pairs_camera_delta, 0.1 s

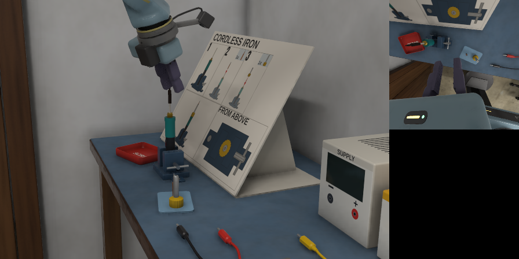R -34 -80 923, 29 82 50, 64 22 -74, 23. Camera 359, 0 -97 -26

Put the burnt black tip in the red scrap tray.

position x=-28 y=-27 z=+27 rotation rx=+5.0 ry=-0.4 rz=-7.4
